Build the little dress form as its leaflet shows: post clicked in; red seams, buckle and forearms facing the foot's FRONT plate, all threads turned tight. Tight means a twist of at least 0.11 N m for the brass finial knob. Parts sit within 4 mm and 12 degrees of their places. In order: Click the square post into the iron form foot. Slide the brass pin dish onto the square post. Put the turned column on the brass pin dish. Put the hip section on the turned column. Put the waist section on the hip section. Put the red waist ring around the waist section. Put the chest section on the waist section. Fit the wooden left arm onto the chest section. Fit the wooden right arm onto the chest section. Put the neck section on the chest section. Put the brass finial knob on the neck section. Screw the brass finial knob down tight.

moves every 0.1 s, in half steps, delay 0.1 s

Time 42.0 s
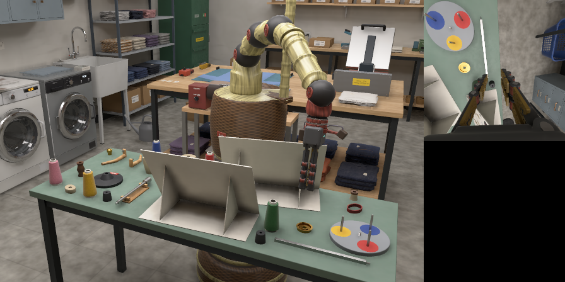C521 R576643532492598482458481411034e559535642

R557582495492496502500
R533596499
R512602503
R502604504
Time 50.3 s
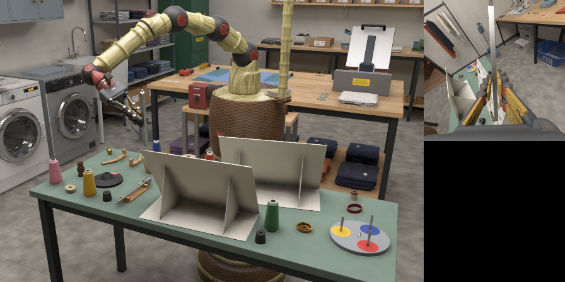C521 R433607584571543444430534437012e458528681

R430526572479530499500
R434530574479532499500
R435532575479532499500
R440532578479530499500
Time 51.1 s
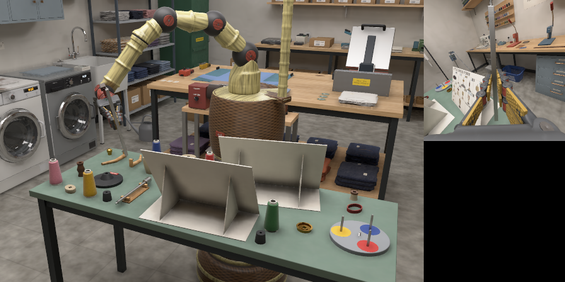C521 R403622617535519408407519468012e446531707

R460542574491536511500
R462542573492536509500
R462544573492534509500
R463546576491534511500
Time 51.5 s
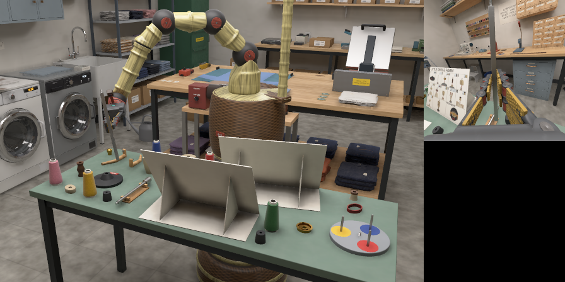C521 R393631634508512401401511494012e444535718

R465546577491536511500
R467544573492536509500
R470542568494532510500
R476534555495526509500
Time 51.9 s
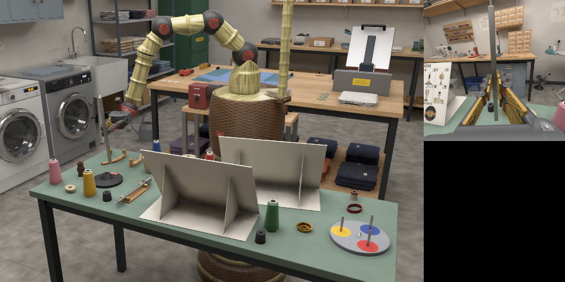C521 R384642651481505402402504519012e441543726

R482526541494522506500
R491520523496514502500
R496516510499506502500
R498514503
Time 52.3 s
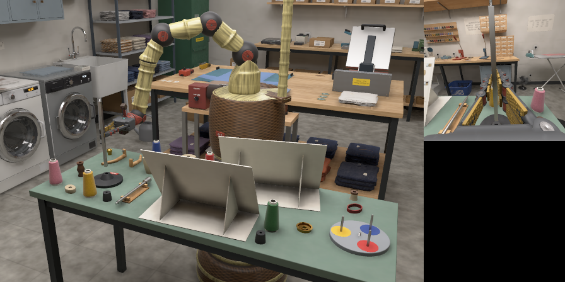C521 R380650660465501406406500535012e440550730

R502514501
R504508500
hold
hold
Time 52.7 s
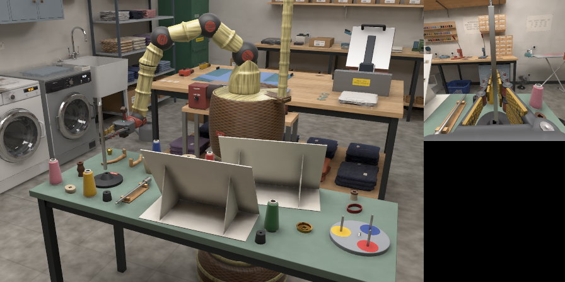C521 R379653661465501406406500535012e439554730

hold
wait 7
R504496498
R507496497
R507496497
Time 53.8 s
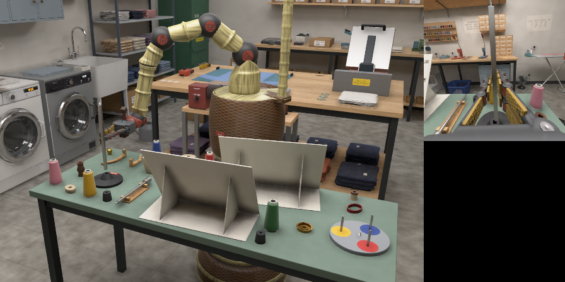C521 R379653661465501406406500535012e439553730

hold
hold
hold
R504498498500502500500
R506502494500504500500
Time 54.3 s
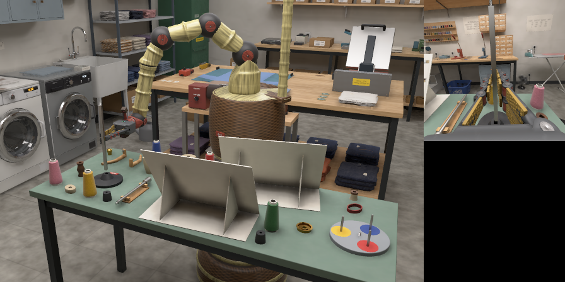C521 R380653660465501406406500535012e439553730

R507506493
R504506493500502500500
R504508498
R504508500
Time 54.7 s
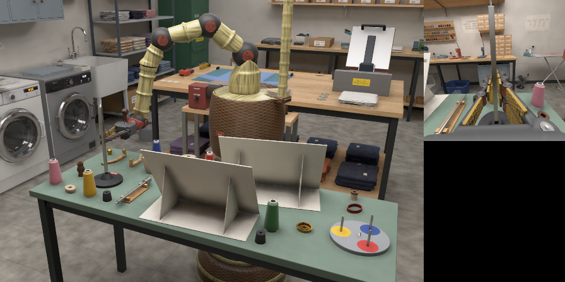C521 R380655659463501407407500537012e439555728

R504506500
R503504499
R503502499
R503502499
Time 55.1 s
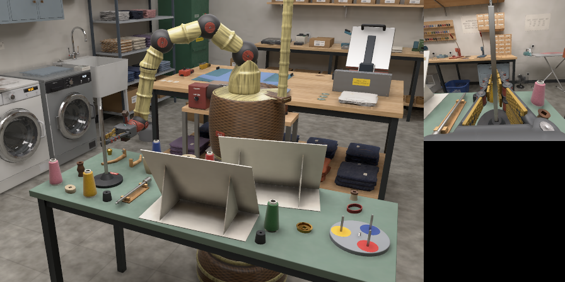C521 R380657659463501407407500537012e439557728

R503506499
R503508499502500501500
hold
hold
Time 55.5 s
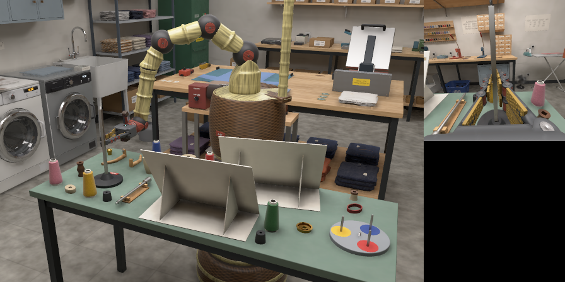C521 R380657659463500407407500537012e439558728

R503500499
R504494500
R504486500
R504478500
